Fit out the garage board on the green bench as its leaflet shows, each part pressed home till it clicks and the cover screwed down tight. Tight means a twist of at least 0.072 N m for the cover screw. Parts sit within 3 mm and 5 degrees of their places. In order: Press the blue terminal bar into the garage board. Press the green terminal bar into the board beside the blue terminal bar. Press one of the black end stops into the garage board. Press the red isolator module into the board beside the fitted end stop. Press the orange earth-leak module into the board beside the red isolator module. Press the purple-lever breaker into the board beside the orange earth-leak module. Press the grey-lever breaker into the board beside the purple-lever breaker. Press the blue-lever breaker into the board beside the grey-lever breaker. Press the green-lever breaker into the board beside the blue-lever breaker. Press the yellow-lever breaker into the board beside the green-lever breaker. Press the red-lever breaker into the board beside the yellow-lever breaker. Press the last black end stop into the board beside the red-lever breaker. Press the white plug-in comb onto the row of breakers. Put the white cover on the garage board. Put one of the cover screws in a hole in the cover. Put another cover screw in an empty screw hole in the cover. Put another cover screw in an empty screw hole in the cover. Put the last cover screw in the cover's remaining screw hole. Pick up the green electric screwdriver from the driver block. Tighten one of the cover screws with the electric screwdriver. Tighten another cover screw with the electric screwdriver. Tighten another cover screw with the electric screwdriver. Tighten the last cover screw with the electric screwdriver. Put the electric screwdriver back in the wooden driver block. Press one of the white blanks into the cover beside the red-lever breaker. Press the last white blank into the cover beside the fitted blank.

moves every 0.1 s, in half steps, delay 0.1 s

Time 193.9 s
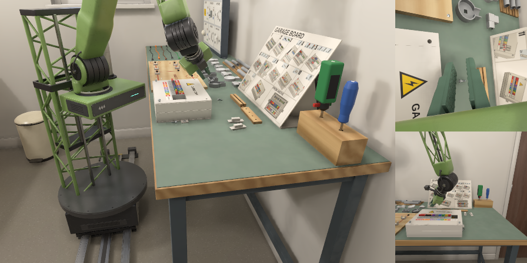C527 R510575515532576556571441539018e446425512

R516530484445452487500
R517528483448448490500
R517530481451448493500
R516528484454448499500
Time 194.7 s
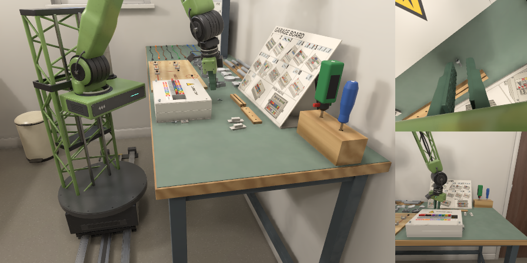C527 R517587508511599511507488599018e455426526

R512526489478470507500
R509524493485480505500
R506518496492490504500
R503510499
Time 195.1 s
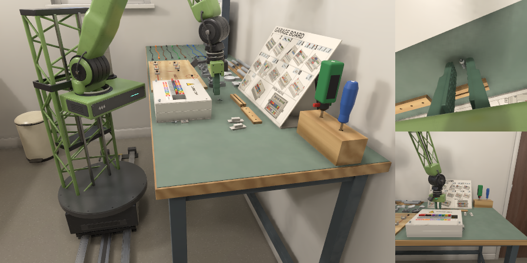C527 R519592506506600501491499600018e461429528

hold
hold
hold
hold
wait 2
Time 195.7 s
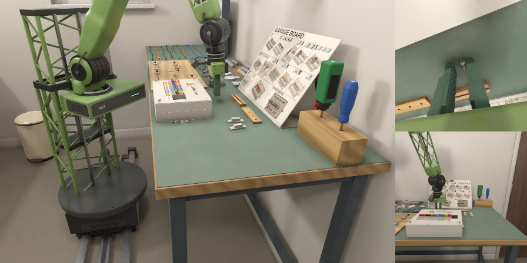C527 R519592506506600501491500600018e462429528

R498500499
hold
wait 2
R499514502498500499500
R499528502
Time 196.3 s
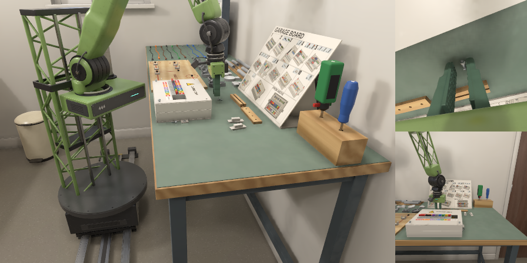C527 R519593506506600501491500600018e462430527

R501532503
R500524500
R500514500
hold
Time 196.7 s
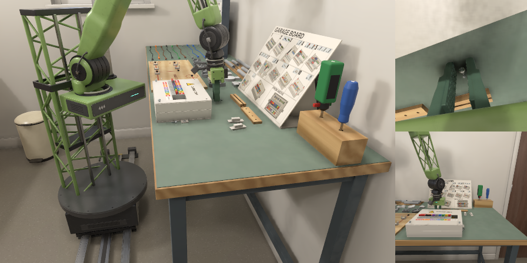C527 R519598507506600500491500600018e466432526

hold
R500504500501500498483
hold
hold
